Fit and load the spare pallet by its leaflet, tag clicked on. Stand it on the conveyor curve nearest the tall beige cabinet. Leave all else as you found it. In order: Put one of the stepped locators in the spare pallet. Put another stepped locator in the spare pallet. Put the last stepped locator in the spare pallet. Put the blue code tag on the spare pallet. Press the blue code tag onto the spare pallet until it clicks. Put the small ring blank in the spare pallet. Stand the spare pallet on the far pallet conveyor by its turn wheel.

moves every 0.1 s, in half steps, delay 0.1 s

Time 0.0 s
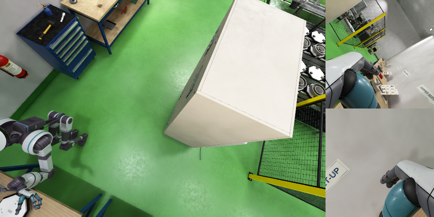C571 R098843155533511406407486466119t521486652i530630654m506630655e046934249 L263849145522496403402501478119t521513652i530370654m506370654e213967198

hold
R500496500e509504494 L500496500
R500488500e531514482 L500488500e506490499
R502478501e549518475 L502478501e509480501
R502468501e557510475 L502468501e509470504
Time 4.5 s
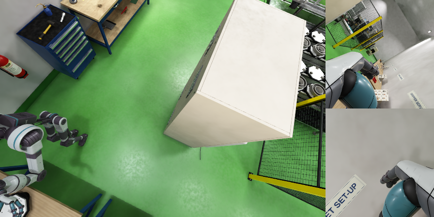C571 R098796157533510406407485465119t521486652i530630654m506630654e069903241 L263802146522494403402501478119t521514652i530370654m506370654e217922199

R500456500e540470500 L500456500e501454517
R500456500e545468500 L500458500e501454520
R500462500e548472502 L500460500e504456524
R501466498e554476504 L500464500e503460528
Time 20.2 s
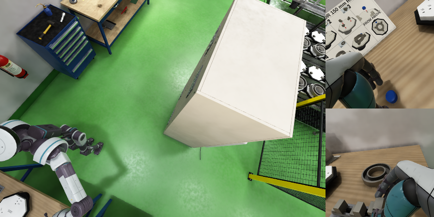C571 R088919182561573469455500410024t521534653i530578654m506579654e130907311 L276929089499600498565502576051t522478653i530407654m506407654e380815157

R608462462500546500500e561550523
R627494453501554498500e590572508
R627498451498556499500e606578483
R624504451498554499500e607574466
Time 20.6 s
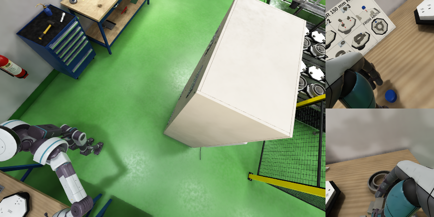C571 R103909176552573456435500424024t521534653i530578654m506579654e141915315 L276929089499600498565502576051t522478653i530407654m506407654e381815157

R624506451500554500500e618574445
R622502450500554500500e615564431
R623502448500554500500e581542433
R623506448500554500500e557526430
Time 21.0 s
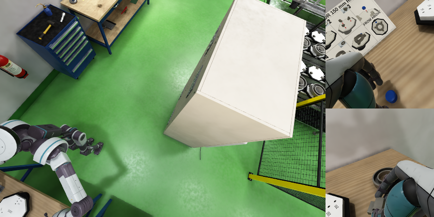C571 R127910165531573439411500455024t521534653i530578654m506579654e164930305 L276929089499600498565502576051t522478653i530407654m506407654e380815157

R623506448502554501500e587532406
R627506446503554499500e598528385
R634504443503554499500e567510374
R632504442502556501500e570500369
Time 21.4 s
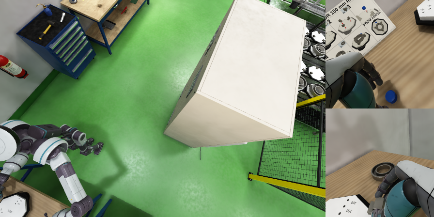C571 R154910154503572431400500497024t521534653i530578654m506579654e181936288 L276929089499600498565502576051t522478653i530407654m506407654e380815157

R629504443502556501500e606496364
R615508450503546499500e617490385
R587514461503534499500e579486418
R550516477503520499500e531488451
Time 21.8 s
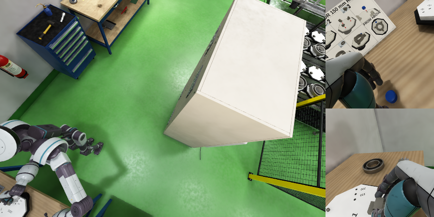C571 R178911143476572435406500534024t521534653i530578654m506579654e199935263 L276929089499600498565502576051t522478653i530407654m506407654e380815157

R520510491e507494478
R503502499501502498500e500498493
hold
hold
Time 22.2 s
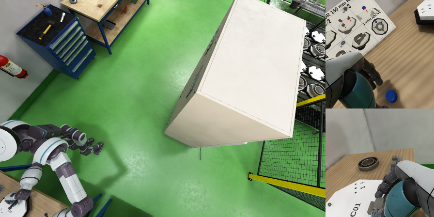C571 R184913141470573438410500543024t521534653i530578654m506579654e203934257 L276929089499600498565502576051t522478653i530407654m506407654e380815157

R502502501501498498500
R501502506
R499504509500498500500
R497506505
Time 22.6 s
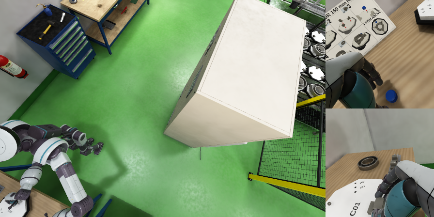C571 R184913141471573438409500542024t521534653i530578654m506579654e203934257 L276929089499600498565502576051t522478653i530407654m506407654e381815157

R497506501
R498506499
R498506499
R499508502
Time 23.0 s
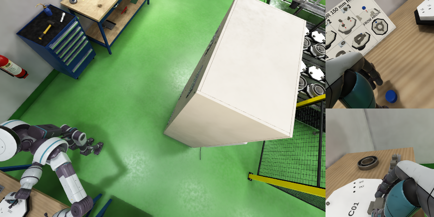C571 R184915141471573438409500542024t521534653i530578654m506579654e203934259 L276929089499600498565502576051t522478653i530407654m506407654e380815157

R499510502t504527492
R499512502
R500510500
R500508500
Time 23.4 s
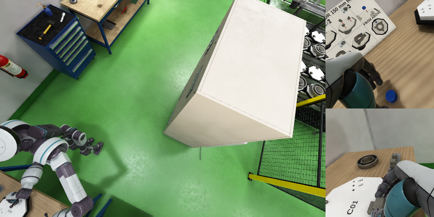C571 R184917141472573438409500542024t522534653i530578654m506578654e203935260 L276929089499600498565502576051t522478653i530407654m506407654e380815157

R500510500
R499510502
R499510502
hold
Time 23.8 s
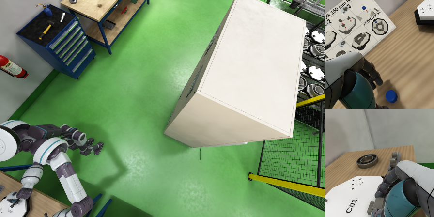C571 R184919141471573438409500542024t522534653i530578654m506578654e203935261 L276929089499600498565502576051t522478653i530407654m506407654e380815157

hold
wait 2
R500510500t502519495i499488496m500494498
R500512500t500506499i500496499m500498499
Rt500499500i500501500m500501500
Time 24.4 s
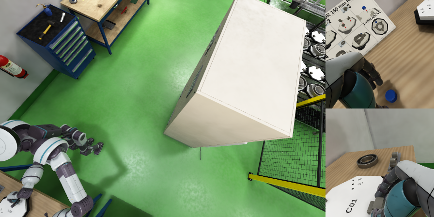C571 R184919142471572437409500542024t523533653i530578654m506578654e203935261 L276929089499600498565502576051t522478653i530407654m506407654e380815157

R498512499
Rt499500500i500501500m500502501
R500506500t499500500i500501500
R505482510t500498499i500503500m499506501e493498496
